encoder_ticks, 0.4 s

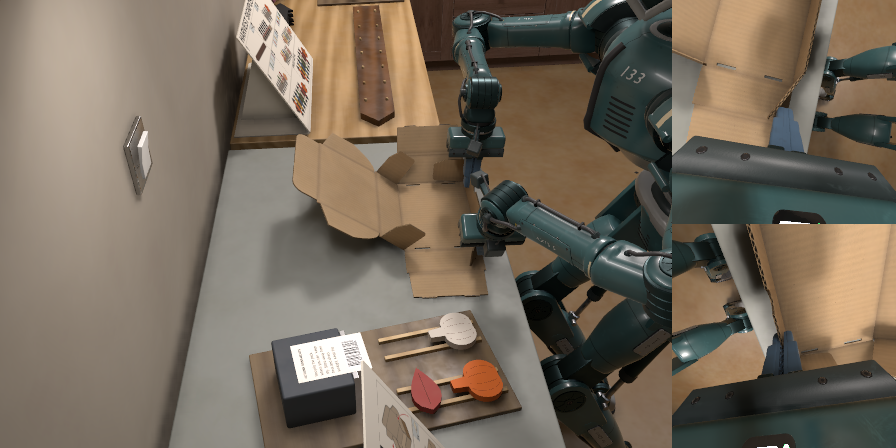R joints 79 30 -87 119 78 -92 -2, 361 -67 47, 5 0 -100, 100 0 5, 3. L joints 78 66 -90 123 97 -58 -37, 371 159 51, 2 -50 -87, -100 -2 -1, 0. Torso joints 343. Base. Camera 606 1173 927, 3 -78 -62, -100 0 -5
2949,2388,1057,3400,2934,999,2029,3,2935,2799,1027,3450,3150,1383,1629,0,343,0,0,2048

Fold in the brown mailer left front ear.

2948,2389,1057,3400,2936,1000,2025,0,2945,2654,1036,3365,3122,1378,1702,0,343,0,0,2048
